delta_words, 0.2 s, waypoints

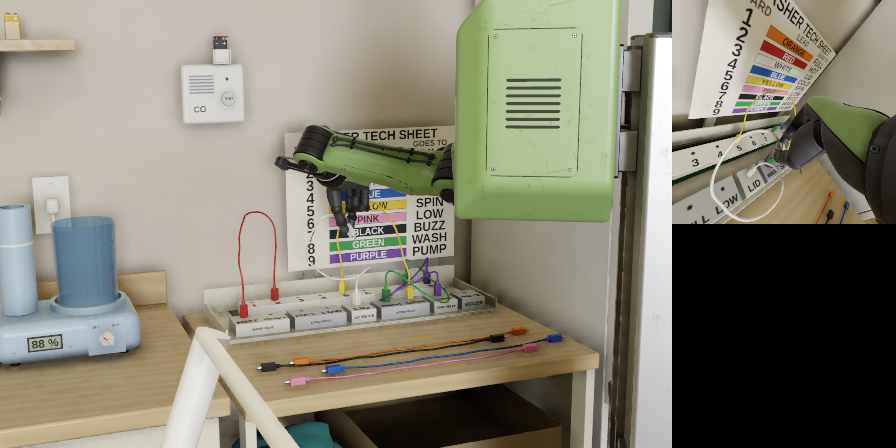R 20 337 1761, 9 97 21, 52 -23 82, 2, tips 15 34 124, 16 57 125, 7 44 65, -10 42 58. Base. Camera 542, 0 19 98, 100 1 0

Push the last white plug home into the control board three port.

R left 31 up 11 away 23 tipaway 3 cw 1 tipleft 9 close 2t501511497i502489496m500501498r500501499 B500500500
